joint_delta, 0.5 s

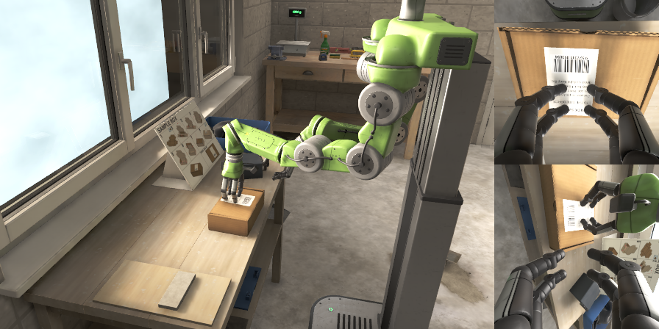R joints -35 -63 70 99 -1 -86 63, 421 -83 164, 67 -3 -74, 74 -4 67, 33, tips 18 -25 146, 18 24 146, -18 24 147, -18 -25 147. L joints -24 8 59 29 36 -113 -32, 551 -3 83, 5 -1 -100, 4 100 -1, 29, tips 19 22 147, 18 -23 147, -18 -20 146, -18 20 147. Torso joints 713. Base. Camera 190 1238 822, 22 -88 -43, -97 -24 0

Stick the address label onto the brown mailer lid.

R501501500499500500499501t500500500i500500500m500500500r500500500 L473364589559510474540506t500498499i500492502m500500500r500500499 B500500500
